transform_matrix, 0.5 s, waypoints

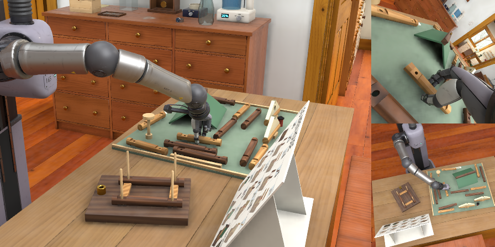R 573 68 23, -1 0 -100, 17 99 0, 27, tips 12 20 105, 20 59 105, 5 59 105, -8 34 55. Base. Camera 748 -1302 643, -15 91 -38, 99 16 2
matrix: -0.985 0.172 -0.005 0.573 0.172 0.985 0.001 0.068 0.005 0.000 -1.000 0.023; gripper: 0.027; thumb: 0.012 0.020 0.105; index: 0.020 0.059 0.105; middle: 0.005 0.059 0.105; ring: -0.008 0.034 0.055
base: 0.000 0.000 0.000

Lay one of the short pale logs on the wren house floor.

matrix: -0.985 0.173 -0.004 0.573 0.173 0.985 0.001 0.069 0.004 0.000 -1.000 0.022; gripper: 0.003; thumb: 0.012 0.028 0.105; index: 0.020 0.051 0.106; middle: 0.005 0.052 0.105
